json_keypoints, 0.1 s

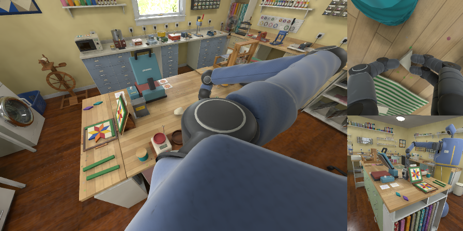R 182 -716 14, 0 0 -100, 100 -7 0, 23, tips 0 -24 159, 15 21 160, -15 22 160. Base. Head -63 47. Camera 85 -81 721, 31 -61 -74, -89 -45 0
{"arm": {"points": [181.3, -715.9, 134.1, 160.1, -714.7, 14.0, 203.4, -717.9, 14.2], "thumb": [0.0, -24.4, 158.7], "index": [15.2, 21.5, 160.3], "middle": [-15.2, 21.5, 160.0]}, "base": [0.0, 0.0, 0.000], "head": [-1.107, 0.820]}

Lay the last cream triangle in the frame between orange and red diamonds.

{"arm": {"points": [181.5, -715.6, 145.4, 167.8, -715.0, 25.3, 196.0, -717.1, 25.4], "thumb": [0.0, -20.4, 156.7], "index": [15.2, 19.1, 159.4], "middle": [-15.2, 19.2, 159.2]}, "head": [-1.104, 0.821]}
